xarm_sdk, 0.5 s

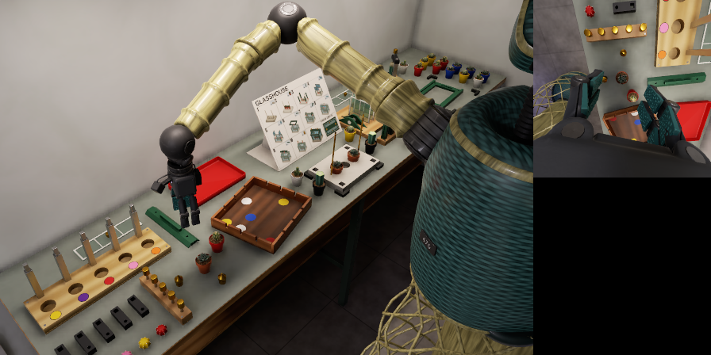R 695 -383 269, 2 1 -100, 14 -99 0, 68. Base. Camera 738 584 1134, -22 -75 -62, -96 28 0
arm.set_servo_cartesian([694.8, -382.8, 268.8, -179.7, -1.2, 8.1])
arm.set_gripper_position(517)
base.move(0.0, 0.0, 0.0)

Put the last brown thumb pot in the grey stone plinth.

arm.set_servo_cartesian([694.5, -383.1, 269.1, -179.7, -1.2, 8.1])
base.move(-95.6, 0.5, -0.7)
